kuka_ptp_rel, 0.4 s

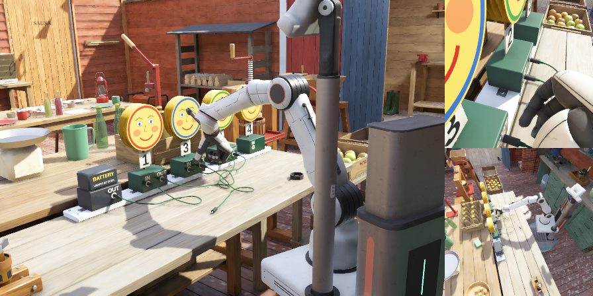R joints -10 25 88 -53 54 102, 792 50 66, 40 26 -88, 29 -95 -14, 20, tips 24 37 154, 24 96 157, 9 62 105, -15 57 94, -30 56 84. Torso joints 353. Base. Camera -825 866 609, 84 -47 -26, -50 -87 -3

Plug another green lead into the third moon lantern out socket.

PTP_REL {A1 0.20, A2 1.21, A3 0.14, A4 -0.36, A5 -1.39, A6 1.39}
GRIP(11.8)
SET_thumb({thumb_x 0.8, thumb_y 4.9, thumb_z -1.1})
SET_index({index_x 1.2, index_y -5.5, index_z -0.8})
SET_ring({ring_x 0.0, ring_y 0.0, ring_z -0.9})
